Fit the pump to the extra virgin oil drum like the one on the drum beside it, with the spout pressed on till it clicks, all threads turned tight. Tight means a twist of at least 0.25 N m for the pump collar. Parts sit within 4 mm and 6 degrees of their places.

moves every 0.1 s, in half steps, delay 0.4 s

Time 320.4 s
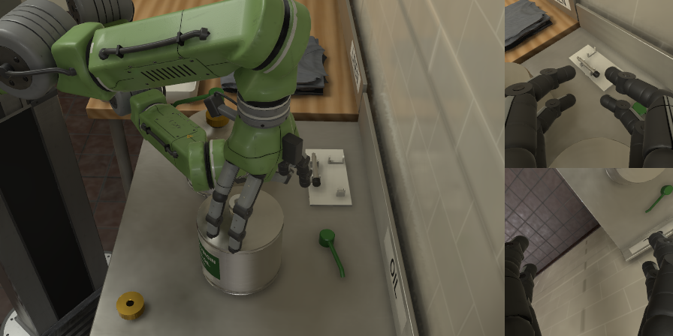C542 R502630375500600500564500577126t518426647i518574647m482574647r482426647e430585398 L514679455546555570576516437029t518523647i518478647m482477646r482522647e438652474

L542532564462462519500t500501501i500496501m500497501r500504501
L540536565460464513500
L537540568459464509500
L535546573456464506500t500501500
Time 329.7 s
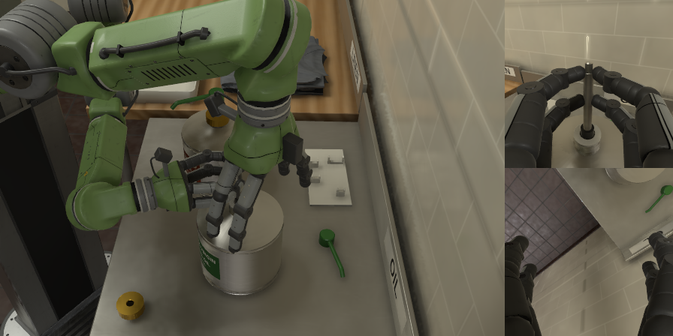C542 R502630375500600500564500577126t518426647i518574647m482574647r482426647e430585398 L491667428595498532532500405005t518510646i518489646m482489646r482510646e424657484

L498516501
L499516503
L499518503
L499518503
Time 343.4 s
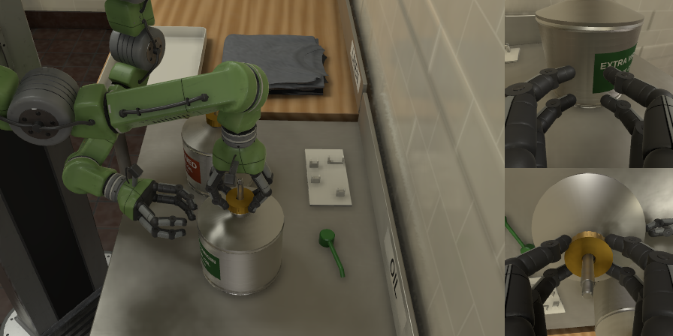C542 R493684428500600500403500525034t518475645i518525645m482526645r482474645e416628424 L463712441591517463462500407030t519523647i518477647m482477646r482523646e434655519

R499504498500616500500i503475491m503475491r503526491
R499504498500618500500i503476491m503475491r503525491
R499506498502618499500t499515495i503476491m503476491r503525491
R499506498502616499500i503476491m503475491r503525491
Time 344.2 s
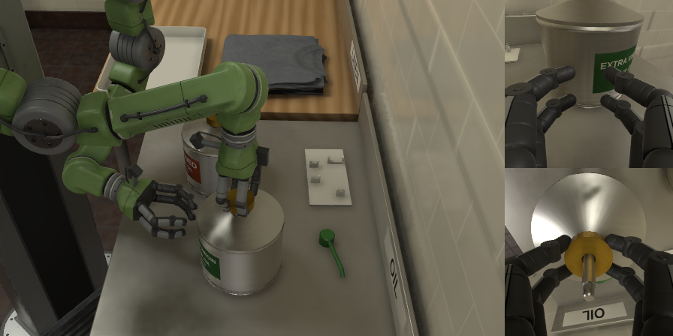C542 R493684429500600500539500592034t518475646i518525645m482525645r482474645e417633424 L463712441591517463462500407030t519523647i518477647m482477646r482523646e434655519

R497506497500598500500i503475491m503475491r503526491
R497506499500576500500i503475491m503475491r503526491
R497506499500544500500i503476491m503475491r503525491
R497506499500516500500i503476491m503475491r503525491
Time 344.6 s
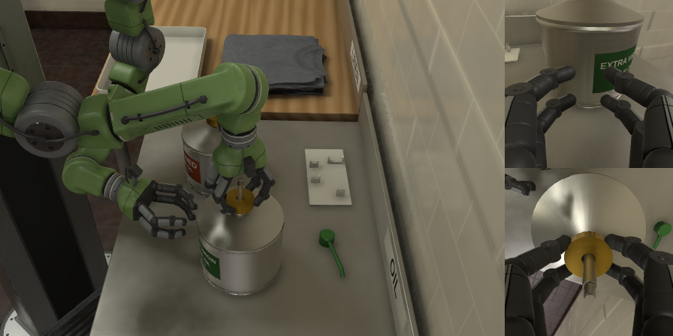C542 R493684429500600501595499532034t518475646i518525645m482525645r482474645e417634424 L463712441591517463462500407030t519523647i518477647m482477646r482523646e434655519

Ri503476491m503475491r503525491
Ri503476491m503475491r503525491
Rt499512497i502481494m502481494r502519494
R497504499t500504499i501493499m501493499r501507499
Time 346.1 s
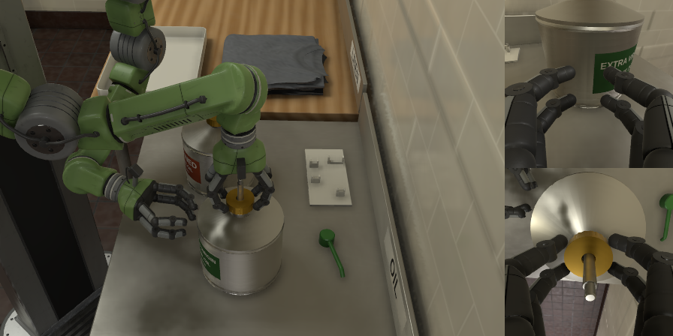C542 R493684428501600500598499520044t519469646i518530646m482530646r482469646e417635424 L464712440591517463462500407030t519523647i518477647m482477646r482523646e434655519

R496498499500386500500
R497498499500386500500
R498498501500386500500
R498498501500386500500
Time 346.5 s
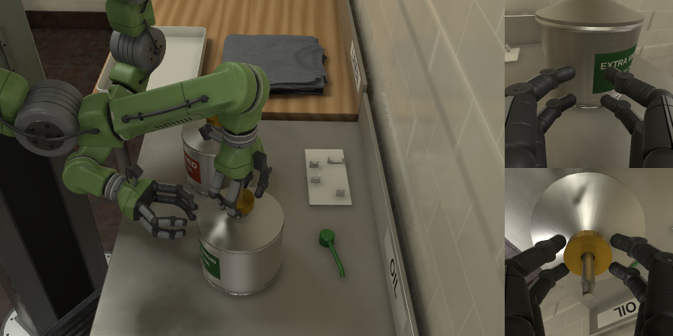C542 R493684429500600500551500586047t519468646i518532646m482532646r482468646e417632424 L464712441591517463462500407030t519523647i518477647m482477646r482523646e434655519

R498498501500384500500
R496498501500386500500
R496498499500386500500
R497498499500386500500
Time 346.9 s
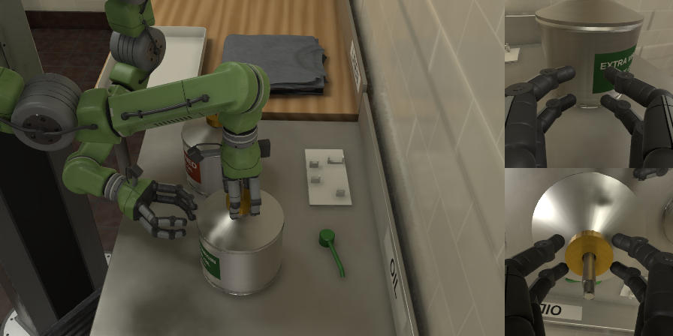C542 R493684429499600500470500596050t519466647i518533647m482533647r482467647e417630424 L464712440591517463462500407030t519523647i518477647m482477646r482523646e434655519

R497496499500386500500
R496498501500386500500
R496498501502386499500
R496498499502386499500
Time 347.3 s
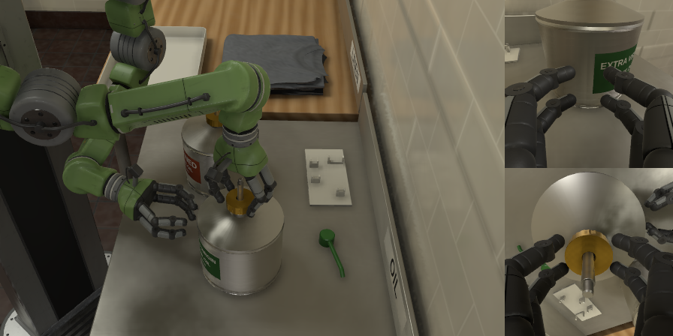C542 R493684429499600500409499541050t519466647i518533647m482533647r482467647e417627424 L464712440591517463462500407030t519523647i518477647m482477646r482523646e434655519

R497498499499386498500
R497498499499388498500e498480501 Le500502500
R497498499500404500500
R497498499500426500500
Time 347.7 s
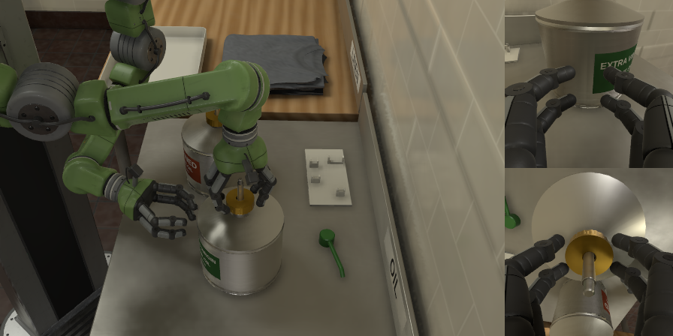C542 R493684429499600499408499460050t519466647i518533647m482533647r482467647e416625425 L464712440591517463462500407030t519523647i518477647m482477646r482523646e434655519

R498498501500458500500
hold
hold
hold
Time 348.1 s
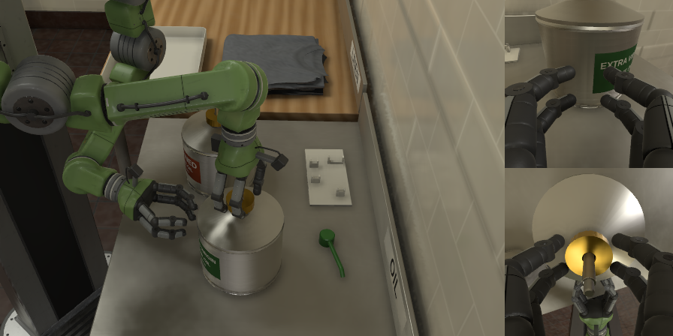C542 R493684428500600499463499407050t519466647i518533647m482533647r482467647e416621424 L464712440591517463462500407030t519523647i518477647m482477646r482523646e434656519

hold
R496498499
R494498500
hold
R496498499
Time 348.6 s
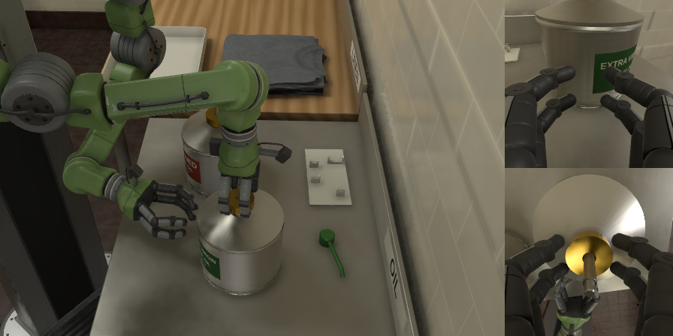C542 R493684429500600499481499402050t519466647i518533647m482533647r482467647e416621424 L464712440591517463462500407030t519523647i518477647m482477646r482523646e434656519

hold
hold
R498500501t500503500i500497500m500497500r500503500
R500502500502500499500t500506500i500495500m500495500r500505500
R500504500502502499500i500495500m500495500r500505500
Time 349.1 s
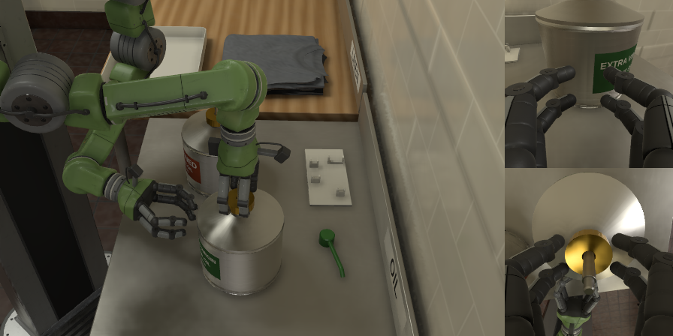C542 R493683428500600499481499402050t519466647i518533647m482533647r482467647e415621424 L464712440591517463462500407030t519523647i518477647m482477646r482523646e434656519

R497502499500510500500t500505500i500495500m500495500r500505500
R497500499500538500500t500508498i500490498m500490498r500511498
R497500499500566500500t500515495i500479493m500479493r500522493
R497500499500592500500i500481494m500480494r500520494
R498500501500608500500t500511497i500484496m500484496r500516495
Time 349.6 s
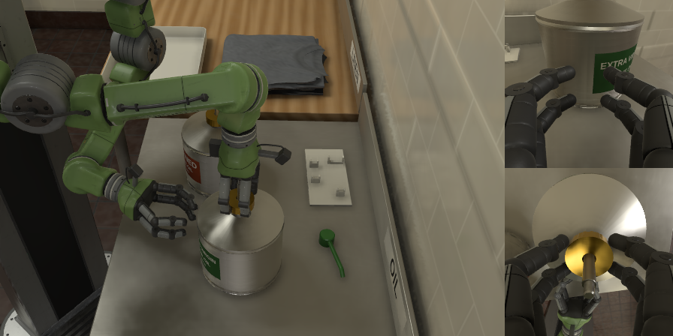C542 R493684429500600500480500402041t519472647i518529647m482529647r482471647e416621424 L464712440591517463462500407030t519523647i518477647m482477646r482523646e434656519

R498498501499614498500t499510497i500485496m500485496
R498498501499614498500t499509497
R497500499500614500500t499508498i500487496m500486496r500513496
R498500501500614500500t500507498i500488497m500488497r500512497
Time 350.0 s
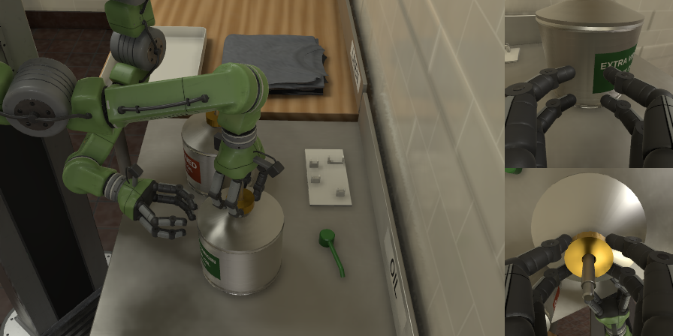C542 R493685428500600500433500426035t519475646i518526646m482526646r482474646e416623424 L464712441591517463462500407030t519523647i518477647m482477646r482523646e434656519

R498500501500614500500i500489497r500511497
R498500501500614500500t500507498m500489497
R498500501500616500500
R498500501500616500500
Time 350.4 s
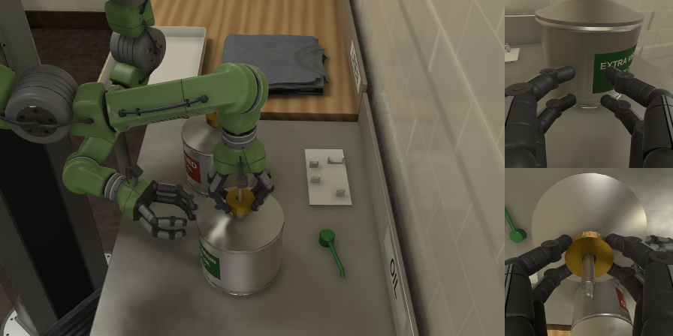C542 R493685428500600500400500500035t519475646i518526646m482527646r482474646e416626424 L464712440591517463462500407030t519523647i518477647m482477646r482523646e434656519

R498500501499614498500
R498500501499614498500
R498500501500614500500i500488497m500487497r500512497
R498502501500616500500
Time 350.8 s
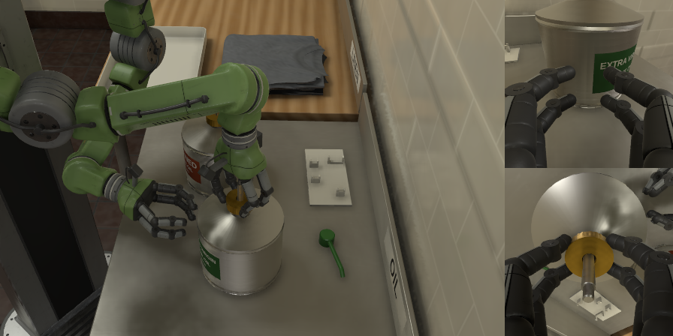C542 R493685428499600500434500575036t519475646i518526646m482527646r482474646e416629424 L464712440591517463462500407030t519523647i518477647m482477646r482523646e434656519

R498502501500616500500t499509497i500487496m500486496r500514496
R498502501500616500500i500486496
R499502498500614500500
R497502499500614500500t500511497i500485496m500485496r500516495
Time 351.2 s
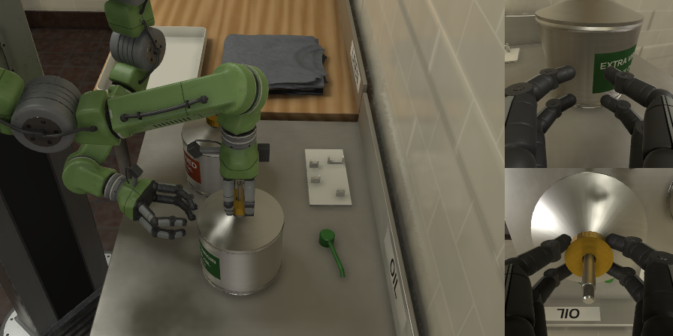C542 R493685428500600500511500599036t519474646i518526646m482527646r482474646e417631424 L463712440591517463462500407030t519523647i518477647m482477646r482523646e434656519

R497502499500614500500t500513496i500482495m500482495r500519494
R497502499500612500500i500481494m500481494r500520493
R497502499500596500500
R497502499500576500500i500483495m500483495r500519494
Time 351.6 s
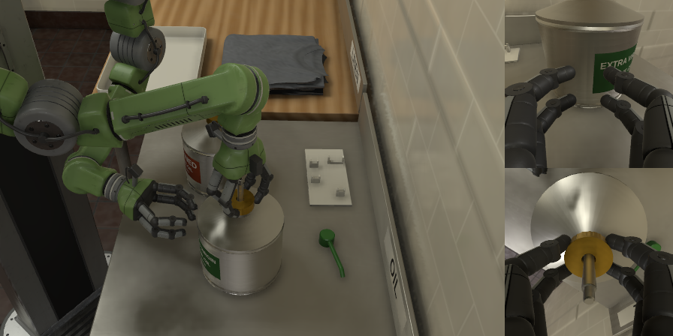C542 R493685429499600500581501558036t519474646i518526646m482526646r482474646e417633424 L463712441591517463462500407030t519523647i518477647m482477646r482523646e434656519

R497502499499544498500r500518494
hold
hold
hold
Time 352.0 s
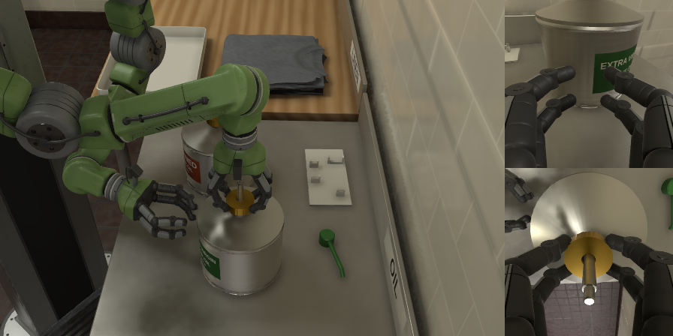C542 R493685429499600500599501487035t519474646i518525646m482526646r482474646e417634424 L464712440591517463462500407030t519523647i518477647m482477646r482523646e434656519

R497498499t500506499i500491498m500491498r500510498
Rt500501500i500499500m500499500r500501500
R498496501500496500500t500499500i500501500m500501500r500499500
R496496501500488500500t500499500i500502500m500502500r500499500
R496496501500462500500t500498500i500502500m500502500r500499500
R497496499500432500500t500497500i500502500m500502500r500498500
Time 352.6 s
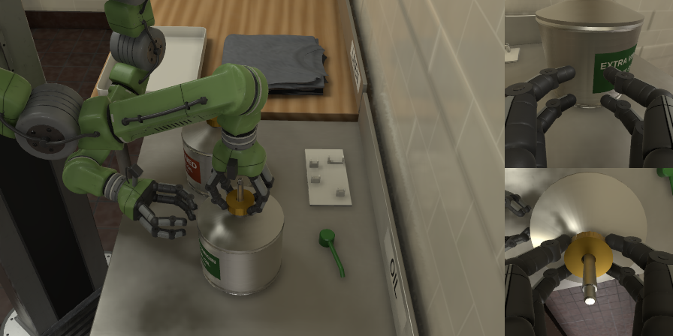C542 R493685429500600500597500474035t519474646i518525646m482526646r482474646e417635424 L464712441591517463462500407030t519523647i518477647m482477646r482523646e434656519

R497498499500406500500t499495500i500505500m500505500r500496500
R496498501500390500500t499495500r500496500
R496498501500384500500t499497500r500497500
R498498501500382500500t500499500
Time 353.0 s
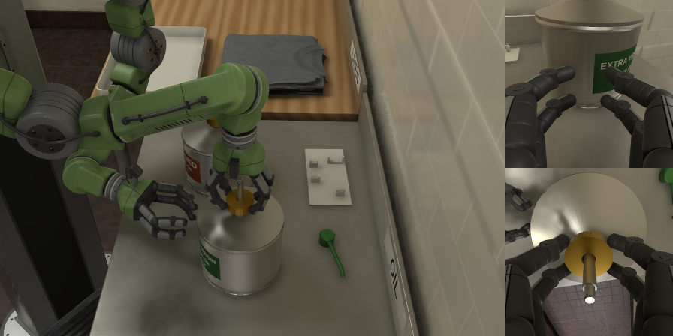C542 R493685429500600500599500487040t519472646i518528646m482528646r482471646e417635424 L464712440591517463462500407030t519523647i518477647m482477646r482523646e434656519

R497498499500382500500
R496498499500382500500
R496498499500384500500e498484501 Le500502500
R498498501500384500500
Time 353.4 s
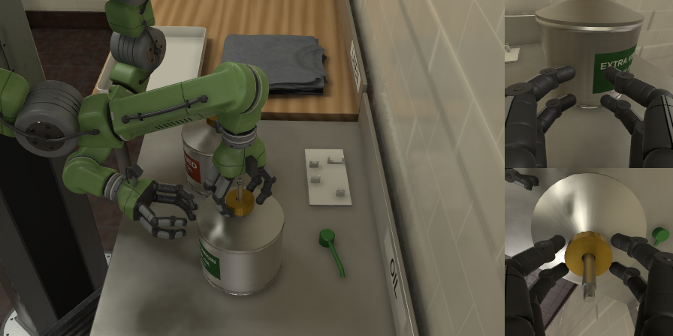C542 R493684429500600500581500558050t518467646i518532646m482533646r482467646e417633424 L464712440591517463462500407030t519523647i518477647m482477646r482523646e434656519

R498498501500382500500
R497498499500382500500
R496498499500382500500
R496498499500384500500
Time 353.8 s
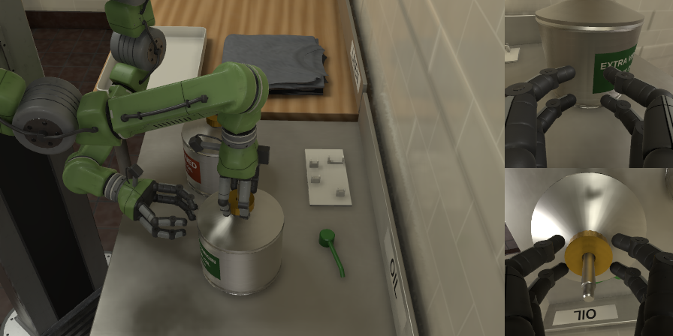C542 R493684429500600500509500600050t519467646i518533646m482533646r482467646e416631424 L464712440591517463462500407030t519523647i518477647m482477646r482523646e434656519

R496498501499384498500
R496498501500382500500
R497498499500382500500
R497496499500384500500
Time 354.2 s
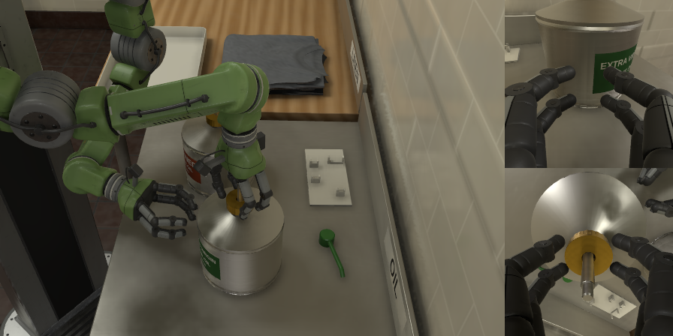C542 R493684429500600500430500571050t519467646i518533646m482533646r482467646e416629424 L464712440591517463462500407030t519523647i518477647m482477646r482523646e434656519

R497498499500384500500
R498498501500382500500
R496498501502382499500
R496498499502386499500
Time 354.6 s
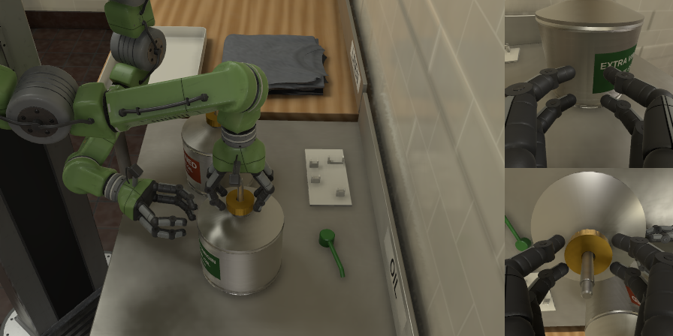C542 R493684429500600500400500494050t519467646i518533646m482533646r482467646e416626424 L464712440591517463462500407030t519523647i518477647m482477646r482523646e434656519

R497498499499402498500
R498498501499424498500e500482500 Le500502500
R496498501500458500500
R497498499500486500500
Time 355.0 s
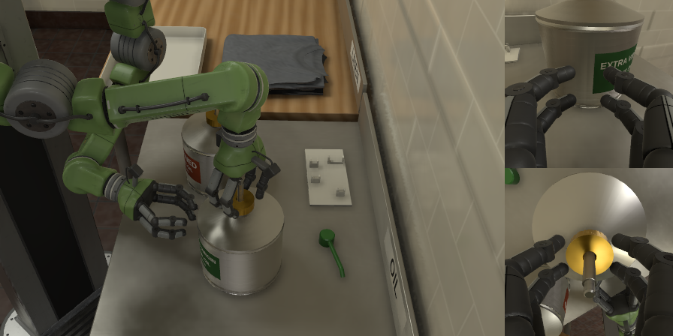C542 R493684429500600500440500420050t519467646i518533646m482533646r482467646e416623424 L464712440591517463462500407030t519523647i518477647m482477646r482523646e434656519

R497498499500498500500
hold
hold
R496502499t500502500i500498500m500498500r500503500
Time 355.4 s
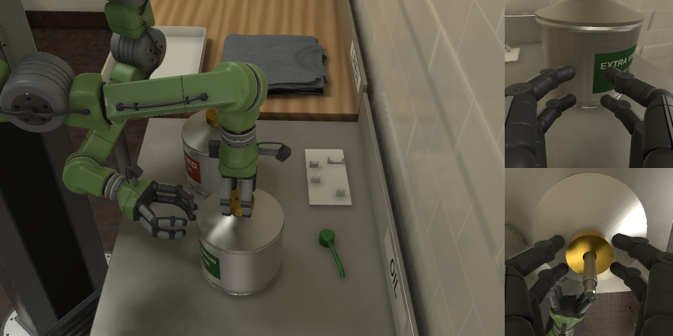C542 R493684429500600500491500400050t519467646i518533646m482533646r482467646e415620424 L464712440591517463462500407030t519523647i518477647m482477646r482523646e434656519

R497504499t500505500i500496500m500496500r500505500
R497502499500504500500
R497500499500512500500t500505500i500496500m500496500r500505500
R498500501500538500500i500496500m500496500
R498500501500568500500t500510498i500487497m500486497r500514497
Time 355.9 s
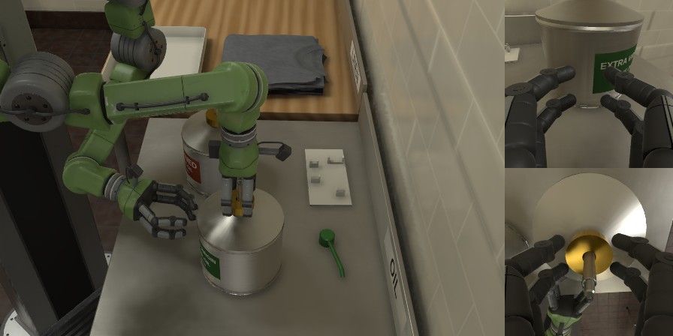C542 R493684429500600500492500400050t519467646i518533646m482533646r482467646e416620424 L464712440591517463462500407030t519523647i518477647m482477646r482523646e434656519

R497500499500594500500t500520493i500472490m500472490r500528489
R497498499500608500500t500526489i500463483m500463483r500537482
R497498499499616498500t500521492i500469488m500469488r500531487
R497498499499616498500t499517494i500475491m500475491r500526490
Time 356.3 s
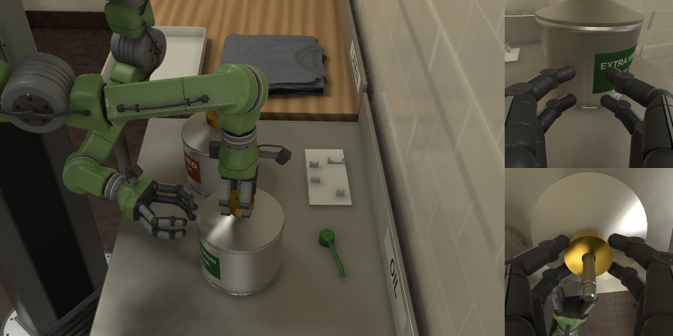C542 R493685429500600500479500402040t519472647i518528646m482529646r482472647e416621424 L464712441591517463462500407030t519523647i518477647m482477646r482523646e434656519

R497498499500618500500t499514495i500478492m500478492r500523492
R497498499500618500500t499513496i500480494m500480494r500521493
R497498499500618500500t499512496i500481494m500481494r500519494
R498498501500616500500
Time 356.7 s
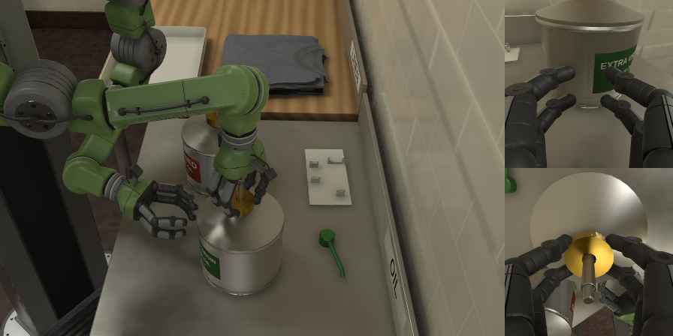C542 R493685429500600500418500443034t519475646i518525645m482526645r482475646e416624424 L464712440591517463462500407030t519523647i518477647m482477646r482523646e434656519

R496500501500616500500i500482494m500482494
R496500501499616498500
R498500501500618500500
R498500501500618500500t500513496i500481494m500481494r500520493
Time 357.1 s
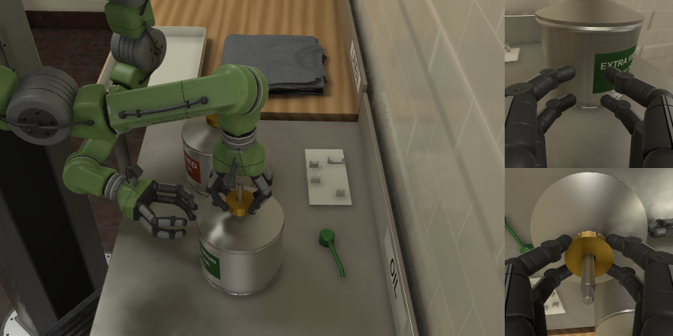C542 R493685428500600500403500525035t519475646i518526646m482526646r482475646e416627424 L464712441591517463462500407030t519523647i518477647m482477646r482523646e434656519

R497500499500618500500
R498500501500616500500i500480494m500480494r500521493
R498500501500616500500
R497500499500618500500
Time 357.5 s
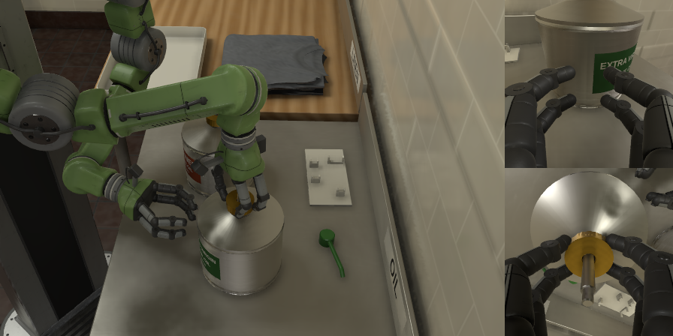C542 R493685428500600500455500589035t519474646i518526646m482526646r482474646e416630424 L464712440591517463462500407030t519523647i518477647m482477646r482523646e434656519

R497500499500618500500
R498500501500618500500
R498502501500618500500
R497502499500614500500i500481494m500481494r500520493
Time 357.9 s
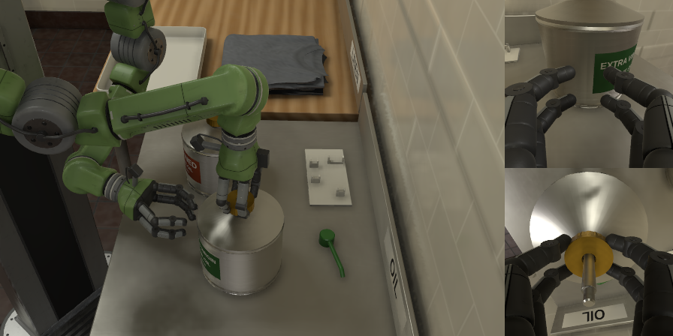C542 R493686428500600500538500592035t519475646i518526646m482526646r482474646e417632424 L464712440591517463462500407030t519523647i518477647m482477646r482523646e434656519

R497502499500598500500
R498502501500576500500
R497502499500544500500
hold
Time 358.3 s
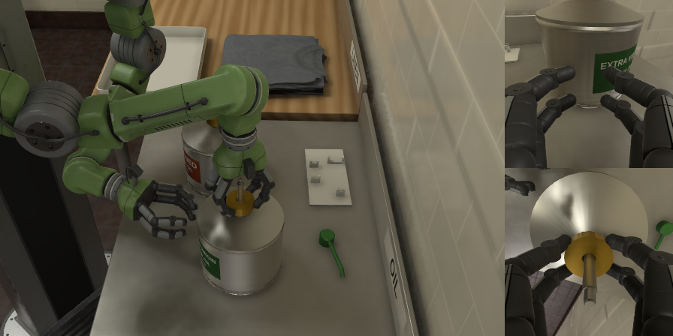C542 R493686429500600500595500531035t519475646i518526646m482526646r482474646e417634424 L464712441591517463462500407030t519523647i518477647m482477646r482523646e434656519

hold
hold
Lt500504501i500496501m500496501r500505501
Lt500524503i500476503m500476503r500525503
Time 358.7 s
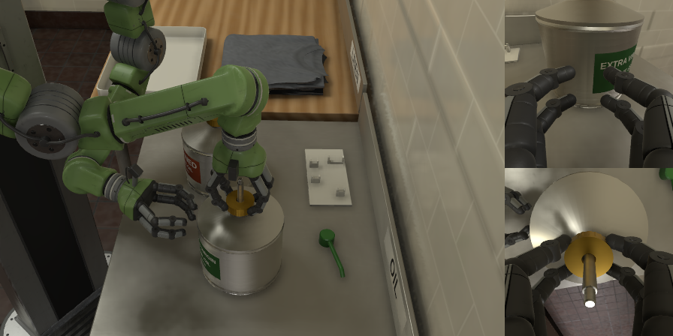C542 R493686428500600500597500476035t519475646i518526646m482526646r482474646e417635424 L464712440591517463462500407030t519523647i518477647m482477646r482523646e434656519

Lt500552497i500447497m500447497r500553497
Lt500566484i500431484m500431484r500568484
Lt500553479i500442479m500442479r500558479
Lt500530482i500466481r500534482
Li500486490
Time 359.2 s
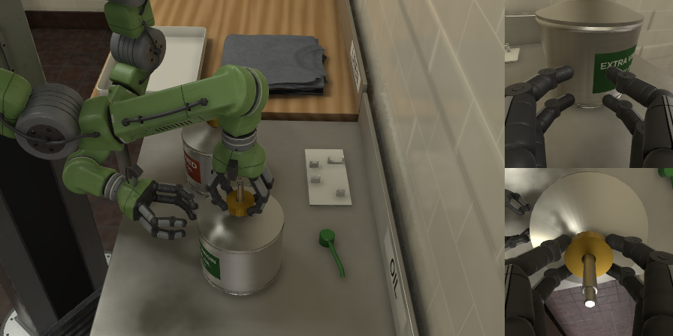C542 R493686428500600500597500475035t519474646i518526646m482526646r482474646e417635424 L464712441591517463462500407042t519529648i518472648m482472648r482529648e434656519

Lt500508493
Lt500507493
hold
hold
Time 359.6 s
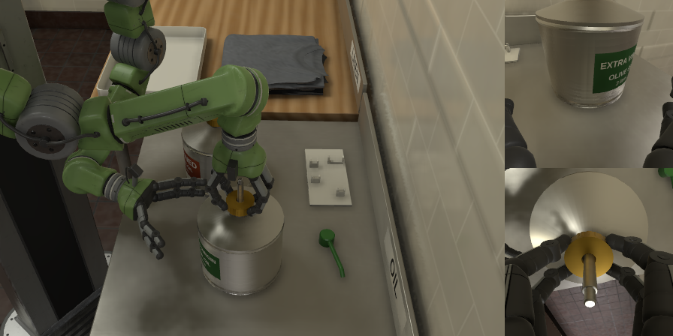C542 R493686428500600500597500475035t519474646i518526646m482526646r482474646e417635424 L464712441591517463462500407126t519592635i518402632m482402632r482599632e434656519

R496498501t500507498i500490497m500490497r500511497
R496496501t500501500i500499500m500499500r500501500
R496496501500496500500t500499500i500501500m500501500r500499500
R496496501500488500500t500498500i500501500m500501500r500499500
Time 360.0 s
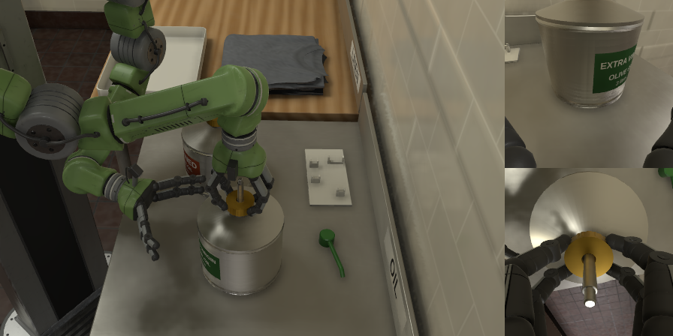C542 R493686428500600500597500475035t519474646i518526646m482526646r482474646e417635424 L464712441591517463462500407126t519601627i518397628m482398629r482602629e434656519

R496496501500462500500t500498500i500501500m500502500r500498500
R497496499500434500500t500497500i500502500m500502500r500498500 L499498498
R497498499500412500500t500496500i500503500m500504500r500496500 L520498489499496496500
R496498499500398500500t500497500i500503500m500503500 L541500478497490492500
R496498499500390500500 L561500461496482487500
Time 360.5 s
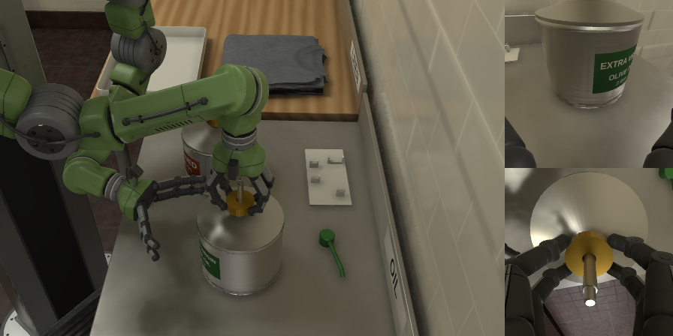C542 R493685429499600500598500478039t519473646i518528646m482528646r482472646e417635424 L464712440591518463462500407126t519601627i518397628m482398629r482602629e434656519

R497498499500388500500t499499500i500502500 L570500452497480484500
R497500499500388500500t499499500m500501500r500499500 L569498460498486488500
R497498499500388500500 L560500476
R499496503500388500500t500499500 L543500490
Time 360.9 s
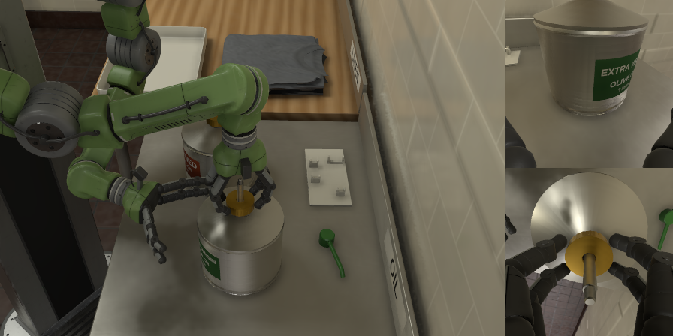C542 R493685429499600500593501537046t519469646i518531646m482531646r482469646e417634424 L468712438593515466465500406126t519601627i518397628m482398629r482602629e430657518

R497498503500388500500i500501501m500501501e498484501 L530498494e496500501
R497498503500388500500 L520498496e496502495
R498498501500388500500 L513498496
R497498499500390500500
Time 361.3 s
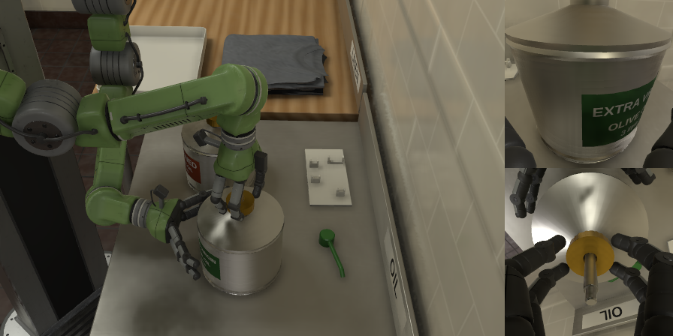C542 R493685428500600500536500593049t518468646i518532646m482532646r482468646e416633424 L483712431597507475475500403126t519601627i518398628m482398629r482602629e423659506

R497498497500388500500
R496498499500388500500
R496498501500388500500
R498498501500390500500
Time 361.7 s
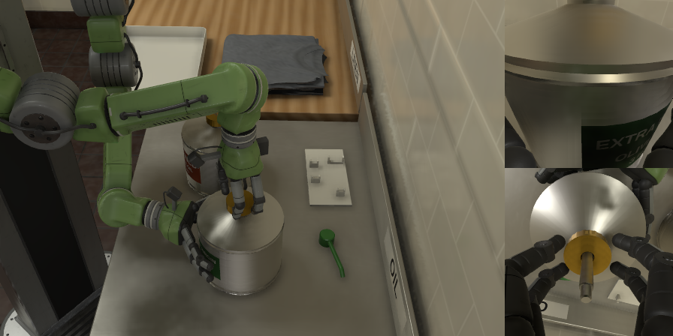C542 R493685429500600500456500590050t518467646i518533647m482533647r482467646e416629424 L488712430597507475475500403126t519601627i518398628m482398629r482602629e422660505

R498496501499390498500
R497498499499388498500
R496498499500388500500
R496498499500388500500
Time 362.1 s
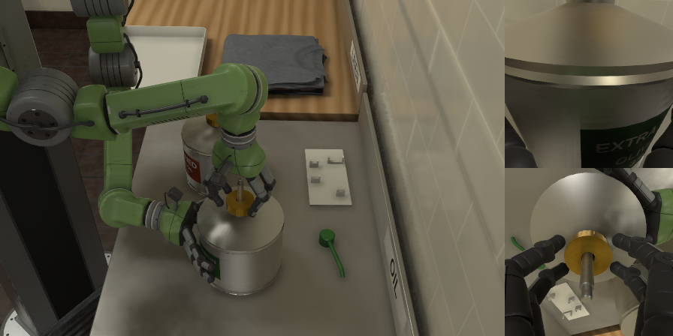C542 R493685429500600500404500530050t518467646i518533647m482533647r482467646e416627424 L489712429597507475475500403126t519601627i518398628m482398629r482602629e422660505

R498498501500388500500
R498498501500390500500
R498498501500392500500
R496498501500406500500
